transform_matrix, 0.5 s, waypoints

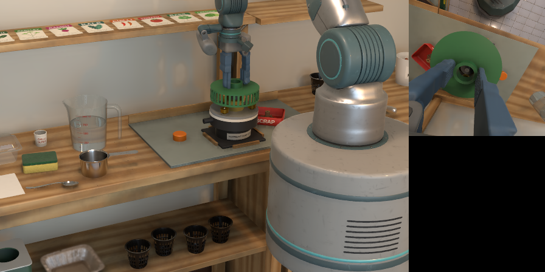R 638 149 186, 0 0 -100, -30 95 0, 45. Base. Camera -1252 515 867, 90 -14 -41, -15 -99 2
matrix: -0.953 -0.304 0.002 0.638 -0.304 0.953 0.001 0.149 -0.002 0.000 -1.000 0.186; gripper: 0.045
base: 0.000 0.000 0.000

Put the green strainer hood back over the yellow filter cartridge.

matrix: -0.953 -0.304 0.005 0.637 -0.304 0.953 0.001 0.149 -0.005 0.000 -1.000 0.183; gripper: 0.035
